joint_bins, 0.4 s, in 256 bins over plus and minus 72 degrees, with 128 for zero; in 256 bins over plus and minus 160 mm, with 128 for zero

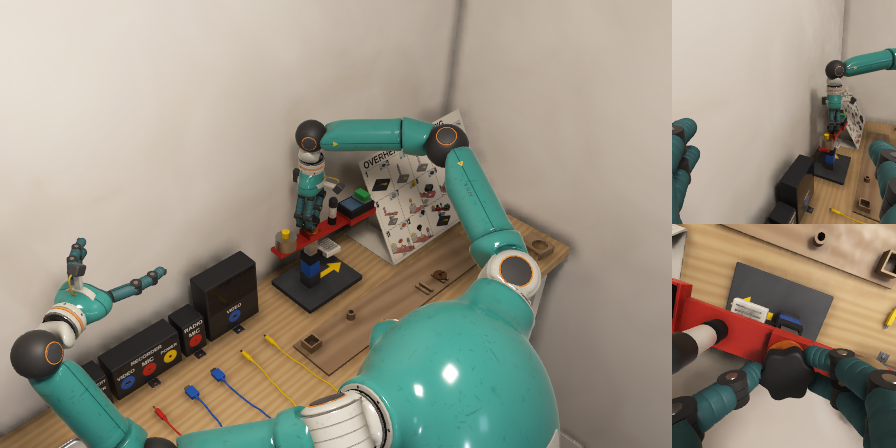R joints 120 54 -104 73 -60 83 106, 554 -195 224, 0 0 -100, -37 93 0, 30, tips 0 -24 145, 12 22 146, -12 24 146. L joints 56 49 39 93 103 -97 62, 467 343 469, 50 -87 -7, -87 -49 -11, 126, tips 0 75 145, 12 -74 147, -12 -74 147. Torso joints 476. Base. Camera -445 738 1297, 55 -56 -62, -70 -71 2

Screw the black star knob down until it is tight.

133 127 119 129 134 124 202 32 128 119 132 128 135 131 128 135 130 128 128 128 128 128 128 128 255 128 128 128 128 128 128 128 128 128 128 128 128 128
